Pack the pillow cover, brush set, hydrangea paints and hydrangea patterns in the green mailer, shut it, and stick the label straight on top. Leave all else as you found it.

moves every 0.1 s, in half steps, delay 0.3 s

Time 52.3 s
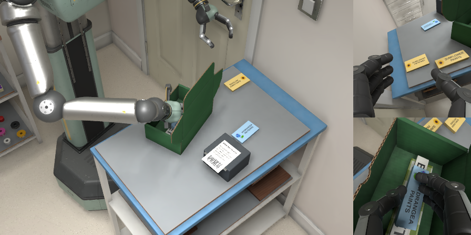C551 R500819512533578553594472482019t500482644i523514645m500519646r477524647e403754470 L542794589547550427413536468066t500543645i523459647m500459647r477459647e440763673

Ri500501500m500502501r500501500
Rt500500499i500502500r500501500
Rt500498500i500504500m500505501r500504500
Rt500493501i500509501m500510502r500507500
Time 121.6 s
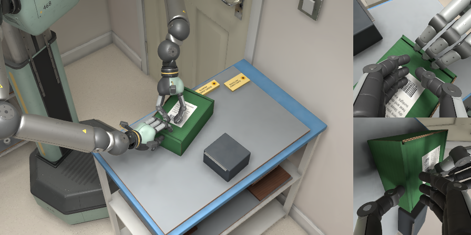C551 R486811484558558558531419550024t500478645i523520646m500520646r477520647e385721431 L493804498503579439400500495011t500515645i523487646m500487647r477487647e493747619

R495478497t500498501i500502500m500503500r500502500 L537462595t500513500i500487500m500488500r500487500
R493464493t500494500i500506500m500506500r500506500 L538470601t500513500i500488500m500488500r500488500
R490454490t500491499i500509500m500509500r500509500 L538472601t500509500e491448591
R476440486t500489499i500511500m500511500r500511500 L536472597
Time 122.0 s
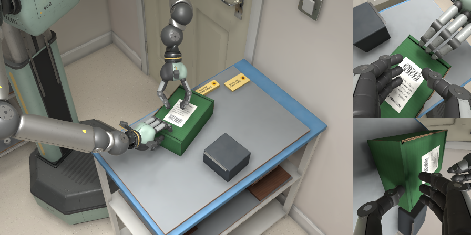C551 R486810484558558558531419550024t500478645i523520646m500520646r477520647e385720430 L497794509503579439400500495035t500527645i523474646m500474647r477474647e495741628

R459432482t500488499i500512500m500512500r500512500e456450480 L535472591
R450430478t500489500i500511500m500511500r500511500e447454481 L525478570
R451438479i500507500m500507500r500507500e447462486 L517486546
R462454484e455474491 L510494521
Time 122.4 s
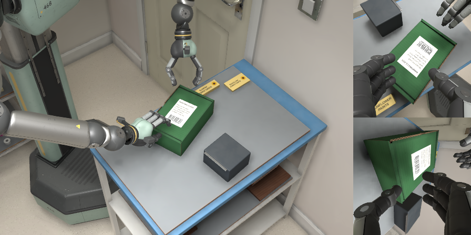C551 R484800482558558558531419550039t500471645i523528646m500527647r477527647e379715427 L506788530503579439400500495058t500538645i523463646m500463647r477463646e493731648

R478472490t500498500
R489488495
R496496499 L497500501
hold
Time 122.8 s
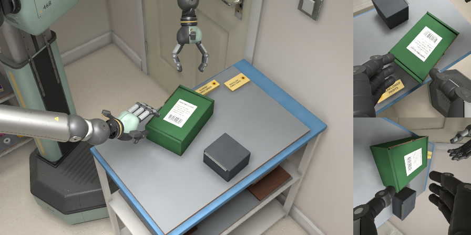C551 R474787478558557558531419550058t500461645i523537646m500537647r477537647e368706424 L510785541503579439400500495059t500539645i523462646m500462647r477463646e491724658

hold
hold
hold
L496508488t500496500i500503500m500504500r500503500
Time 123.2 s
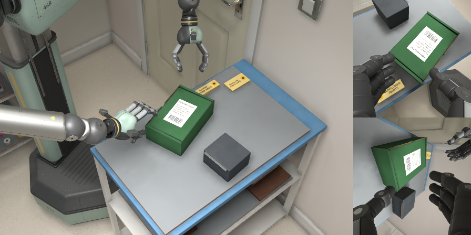C551 R473786478558557558531419550059t500461645i523537646m500538647r477537647e366705424 L511785541503579439400500495059t500539645i523462646m500462647r477463646e491724658

L493520471t500493500i500507500m500507500r500507500
L487536448t500490500i500510500m500510500r500510500
L482548427500502500500t500488500i500512500m500512500r500512500
L479554420t500488500i500512500m500512500r500512500
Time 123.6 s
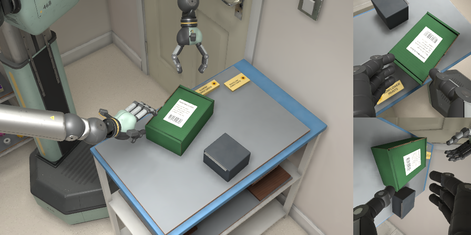C551 R473786478558557558531419550059t500461645i523537646m500538647r477537647e366705424 L510786539503579439400500495057t500538645i523463646m500464647r477463646e491725657

L480552426t500487500i500512500m500513500r500512500
L485542451t500487500i500512500m500512500r500512500
L491530477t500496500i500501500m500501500r500501500
L496526495t500495498i500502499m500503499r500503499
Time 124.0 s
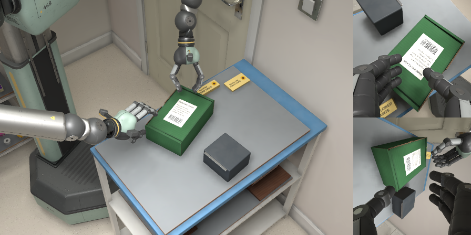C551 R473786477558557558531419550059t500461645i523537646m500538647r477537647e366705424 L507797524502579439400499496032t500526645i523476646m500476647r477476647e493735644

L498522499t500498500i500501500m500503500r500502500
L500516500t500495500i500505500m500506500r500505500
L497512501
L497506501i500504500r500504500
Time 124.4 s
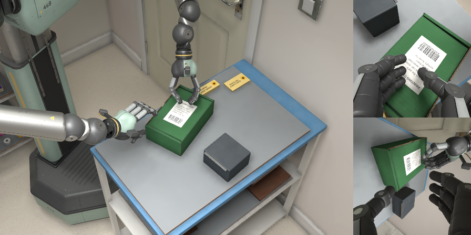C551 R473786478558557558531419550059t500461645i523537646m500538647r477537647e366705424 L505804518502579439400500496018t500518645i523482646m500483647r477482646e492741637

L496502502t500499499i500499500m500501499r500501500
L496494502t500506500i500493501m500494500r500494501
L496480502t500517501i500483501m500483501r500485501
L499456504t500524500i500479500m500476500r500479500e514478505
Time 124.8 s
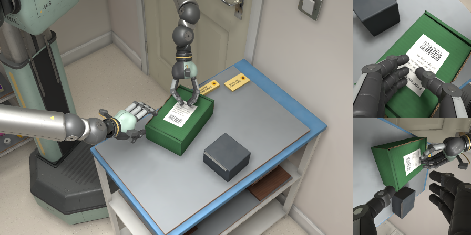C551 R473786478558557558531419550059t500461645i523537646m500538647r477537647e366705424 L506806518503579438400500496009t500514645i523486646m500488647r477486646e492742637

L502440518t500521500i500482500m500479500r500481500
L508438544r500487499
L513448569
L517452582
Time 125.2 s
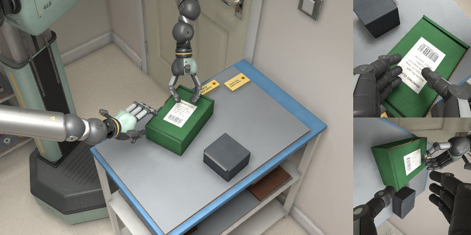C551 R473786477558557558531419550059t500461645i523537646m500538647r477537647e366705424 L505800519502579439400500496040t500529646i523470647m500471647r477471647e493740637

L516456579
L511468558
L507480536
L502490516
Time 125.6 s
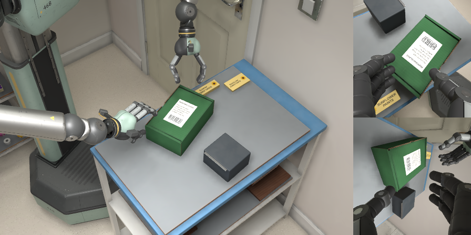C551 R473786478558557558531419550059t500461645i523537646m500538647r477537647e366705424 L509789533503579439400500496059t500539645i523463647m500462647r477462646e493731649

L499496504
hold
hold
hold
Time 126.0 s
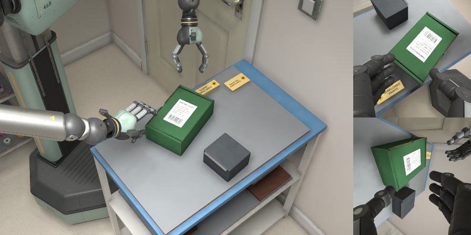C551 R473786478558557558531419550059t500461645i523537646m500538647r477537647e366705424 L510785540502579439400500496059t500539645i523463647m500462647r477462646e491725657

hold
hold
hold
hold
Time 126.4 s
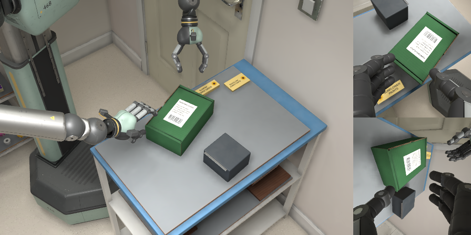C551 R473786478558557558531419550059t500461645i523537646m500538647r477537647e366705424 L510785540502579439400500496059t500539645i523463647m500462647r477462646e491725657

hold
hold
hold
hold
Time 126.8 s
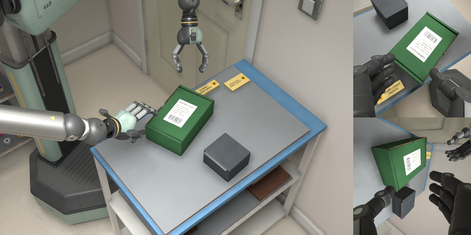C551 R473786478558557558531419550059t500461645i523537646m500538647r477537647e366705424 L510785540502579439400500496059t500539645i523463647m500462647r477462646e491725657

done
